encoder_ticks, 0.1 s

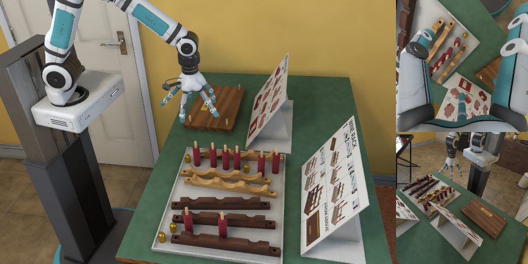R joints -18 16 115 0 49 -68, 503 148 275, 0 0 -100, 6 100 0, 156, tips 0 -86 147, 112 -36 130, 50 69 147, -50 69 147, -112 -36 130. Torso joints 819. Base. Camera 1023 -928 1043, -34 73 -60, 92 38 -7
1840,2233,3355,2048,2606,1269,156,0,-86,147,112,-36,130,50,69,147,-50,69,147,-112,-36,130,819,0,0,2048

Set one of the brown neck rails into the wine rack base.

1885,2263,3329,2040,2601,1337,138,0,-76,147,113,-37,129,44,61,147,-44,61,147,-113,-37,129,819,0,0,2048
